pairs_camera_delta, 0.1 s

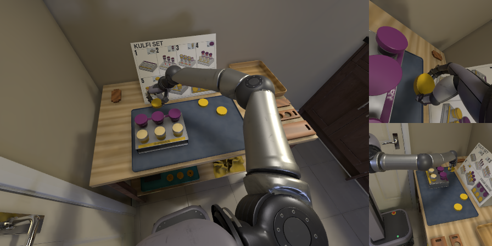R -132 -100 713, -1 57 82, -92 -33 22, 48, tips 13 8 105, 20 69 105, 5 68 105, -9 35 49. Base. Head -19 55. Camera 1424, 0 -57 -82

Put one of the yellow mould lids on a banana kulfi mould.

position x=+7 y=-1 z=-55 rotation rx=-0.1 ry=+0.5 rz=+0.8 grip=-15 thumb thumb_x=+1 thumb_y=+21 thumb_z=-3 index index_x=-1 index_y=-10 index_z=-1 middle middle_x=+0 middle_y=-11 middle_z=-2 ring ring_x=+0 ring_y=+1 ring_z=-2 | head pan=+0.1 tilt=-0.1
